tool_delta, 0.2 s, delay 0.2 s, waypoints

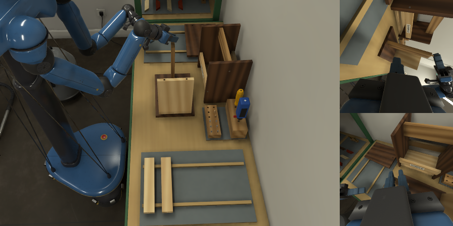R 22 979 1177, 62 62 48, 60 1 -80, 14. L -101 1132 1343, 61 34 -72, 22 -94 -27, 0. Base. Camera 1278, 0 80 59, 100 0 0

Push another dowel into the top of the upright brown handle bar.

R480501519500496499501 L502500501500500500500 B500499501
